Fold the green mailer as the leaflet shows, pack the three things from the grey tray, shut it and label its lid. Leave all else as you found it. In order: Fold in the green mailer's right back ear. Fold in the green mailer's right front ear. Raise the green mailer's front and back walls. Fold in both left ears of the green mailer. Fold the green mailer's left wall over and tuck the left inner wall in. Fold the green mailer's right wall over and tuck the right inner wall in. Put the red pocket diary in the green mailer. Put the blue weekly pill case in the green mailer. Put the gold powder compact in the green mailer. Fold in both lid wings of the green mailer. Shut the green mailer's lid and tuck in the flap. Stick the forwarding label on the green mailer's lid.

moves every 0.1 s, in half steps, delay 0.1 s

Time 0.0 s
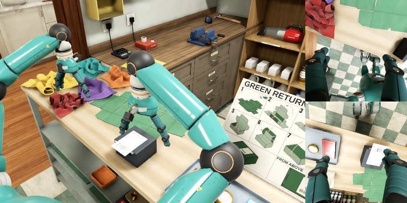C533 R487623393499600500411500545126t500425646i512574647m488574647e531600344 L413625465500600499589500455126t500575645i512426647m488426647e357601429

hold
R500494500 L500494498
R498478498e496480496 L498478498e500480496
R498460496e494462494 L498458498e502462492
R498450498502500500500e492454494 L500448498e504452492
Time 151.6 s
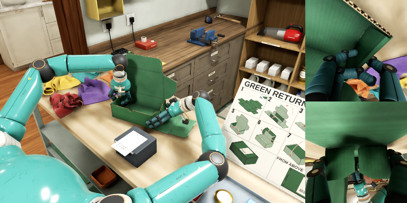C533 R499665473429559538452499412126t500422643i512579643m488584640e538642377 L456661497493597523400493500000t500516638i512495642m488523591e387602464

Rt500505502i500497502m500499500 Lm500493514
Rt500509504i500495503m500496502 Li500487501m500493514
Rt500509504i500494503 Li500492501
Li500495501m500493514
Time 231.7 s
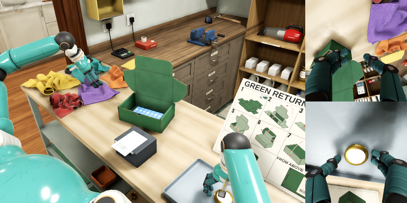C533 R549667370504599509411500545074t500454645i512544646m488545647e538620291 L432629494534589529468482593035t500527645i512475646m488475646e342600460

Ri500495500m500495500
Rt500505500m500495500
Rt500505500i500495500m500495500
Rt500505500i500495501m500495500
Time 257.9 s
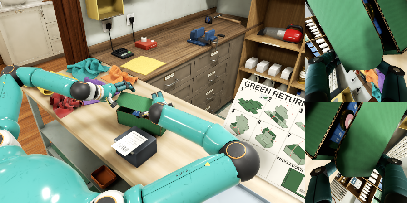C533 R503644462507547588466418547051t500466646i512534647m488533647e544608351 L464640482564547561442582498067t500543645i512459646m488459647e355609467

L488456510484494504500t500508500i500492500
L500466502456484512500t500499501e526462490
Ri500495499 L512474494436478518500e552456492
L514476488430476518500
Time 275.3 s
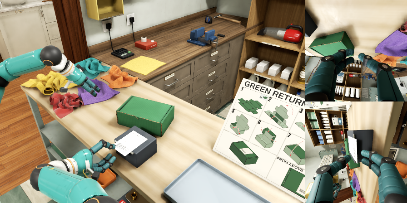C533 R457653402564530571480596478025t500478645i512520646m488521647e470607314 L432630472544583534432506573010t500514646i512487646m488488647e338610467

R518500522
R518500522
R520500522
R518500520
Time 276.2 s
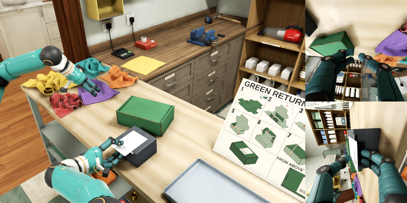C533 R463654410565526571483597481025t500478645i512520646m488521647e471611316 L432630472544583534432506573010t500514646i512487646m488488647e338610467

R502500500t500505500m500495500
Rt500505500i500495500m500494500
Rt500505500i500495500m500495500
Rt500505500i500495500m500494500
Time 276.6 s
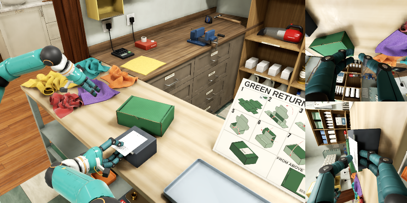C533 R464654410565526571483597481014t500484645i512515647m488515647e471611315 L432630472544583534432506573010t500514646i512487646m488488647e338610467

Rt500505500i500495500m500494500
Rt500505500i500495500m500494500
Rt500505500i500495500m500494500
Rt500499500i500495500
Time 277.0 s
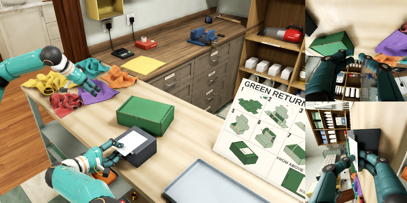C533 R464654410565526571483597481002t500490646i512509647m488508647e471611315 L432630472544583534432506573010t500514646i512487646m488488647e338610467

Rt500503498i500499499m500498498
Rt500506497i500498498m500497498
R500498500t500509496i500497497m500496497
R498488498i500497498
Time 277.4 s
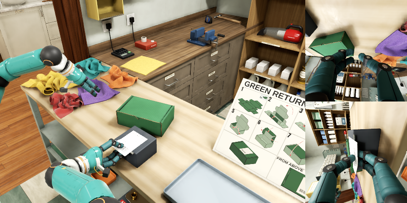C533 R464654410565526571483597481000t500490645i512506646m488505646e471611315 L432630472544583534432506573010t500514646i512487646m488488647e338610467

R498478498t500507497i500497499
R498470498i500495498m500494498e494476492
R498464500t500503499i500493497e494472490
R498450500502500500500t500503499i500492497
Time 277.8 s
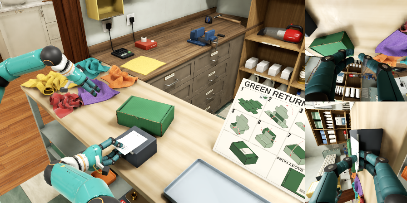C533 R463652409565527571482596480000t500496643i512511648m488510648e470608315 L432630472544583534432506573010t500514646i512487646m488488647e338610467

R496438496500500502500
R494432494498500502500
R492444494t500502499m500491496
R498472500498500502500t500502499i500494498m500494498
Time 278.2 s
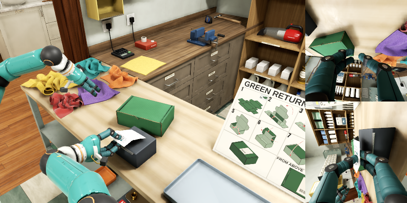C533 R463640409565528571481596479000t500496643i512509647m488508648e469601311 L432630472544583534432506573010t500514646i512487646m488488647e338610467

Rt500501500i500495498m500495498
Rt500502500
Ri500496498
Rt500503499
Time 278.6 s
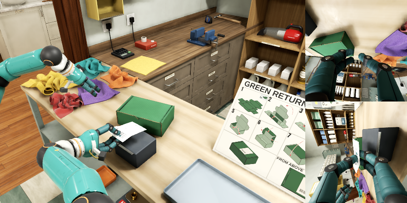C533 R463637409564530571480596478000t500496644i512509647m488508648e468599310 L432630472544583534432506573010t500514646i512487646m488488647e338610467

hold
R502502500
hold
R502500500
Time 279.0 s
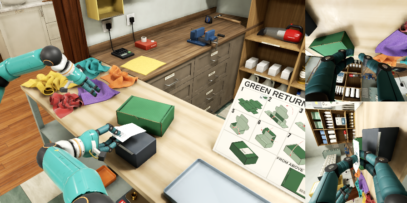C533 R463637409564530571480596478000t500496644i512509647m488509648e468599310 L432630472544583534432506573010t500514646i512487646m488488647e338610467

hold
hold
R514498534500494500500
R526494566498488502500
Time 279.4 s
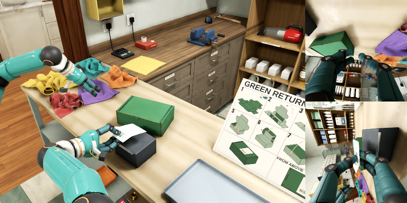C533 R463637409564530571480596478000t500496644i512509647m488509648e468599309 L432630472544583534432506573010t500514646i512487646m488488647e338610467

R532494580498486502500
R530496580500486502500t500505497m500495498e494512530
R530498582500486502500t500506497
R530498582498486502500t500506497
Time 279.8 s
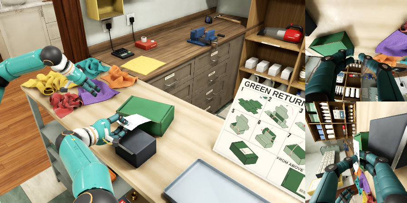C533 R469636424557531576481595476000t500496643i512509647m488509648e468602314 L432630472544583534432506573010t500514646i512487646m488488647e338610467

R530502580498488502500
R530506580498488502500
R530510580498486502500
R530512580500486502500
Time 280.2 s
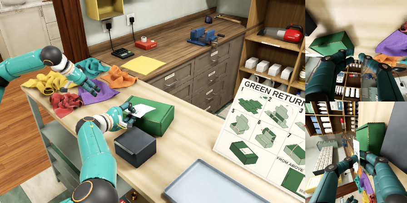C533 R476637442550533580481594473000t500497643i512509647m488509648e465606323 L432630472544583534432506573010t500514646i512487646m488488647e338610467

R530514580500486502500
R528512574498488502500
R518506548500492500500
hold
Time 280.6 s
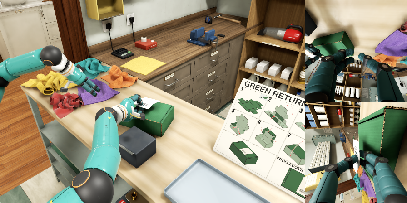C533 R482639459541535584483594470000t500497643i512509647m488509648e460611335 L432630472544583534432506573010t500514646i512487646m488488647e338610467

Rt500504498
Rt500502499i500496499m500495498
hold
hold
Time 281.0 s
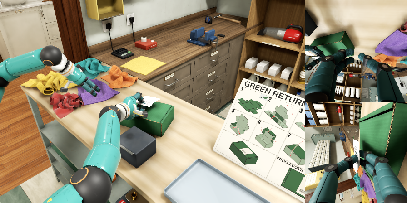C533 R483639461540534585483594470000t500496643i512509647m488509648e459612336 L432630472544583534432506573010t500514646i512487646m488488647e338610467

R512514500486500508500e490496512 L536502506492496498500
R522528502472498516500e484508520 L572504512486492496500
R518532502474496514500e490522520 L592506516482488496500
R506534500e502528508 L598506516480488496500
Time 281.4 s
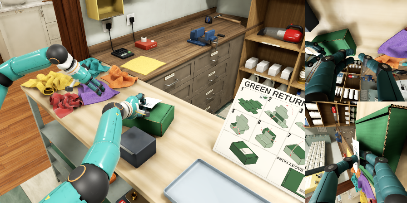C533 R485642461538544581478590461000t500496643i512509647m488509648e457613339 L439631473544584531430511570010t500514646i512487646m488488647e344609467

R498522500 L602506516478488496500
R498508500500500500500 L602506516480486494500
L602506516480486494500
L602504516480488494500
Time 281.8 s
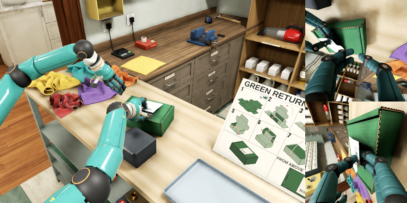C533 R486647461535550579476587456000t500496643i512509647m488509648e458616340 L460633476543588521424523560010t500514646i512487646m488488647e365608464

L594504516482488494500
L584502514484490494500
L574502514486490496500
L550500508492494496500
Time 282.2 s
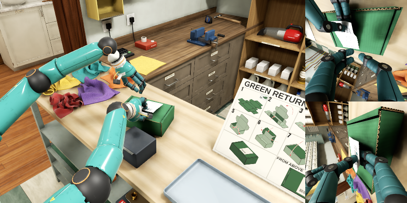C533 R486647461535550579476586456000t500496643i512509647m488509648e458616340 L480634479545589512420534549010t500514646i512487646m488488647e386609456

L520500502498498498500
hold
hold
hold
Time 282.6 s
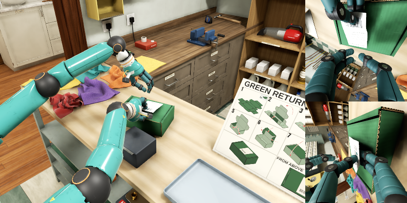C533 R486647461535550579476587456000t500496643i512509647m488509648e458616340 L487634480545589509419537546010t500514646i512487646m488488647e395609449

hold
hold
L500500502
hold
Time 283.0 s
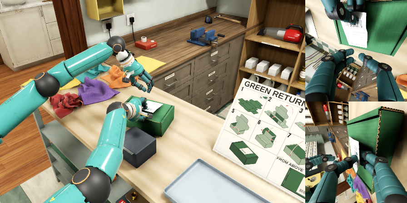C533 R486647461535550579476587456000t500496643i512509647m488509648e458616340 L487634480545589509419537546010t500514646i512487646m488488647e395609449

hold
L518522494
L534546490
L542560488
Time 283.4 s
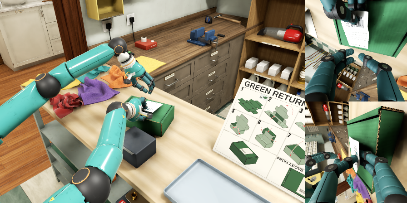C533 R486647461535550579476587456000t500496643i512509647m488509648e458616340 L489638479545589509419537546010t500514646i512487646m488488647e396610449

L538554488
R500500500 L522540492
L508526498
L500520502e488506510
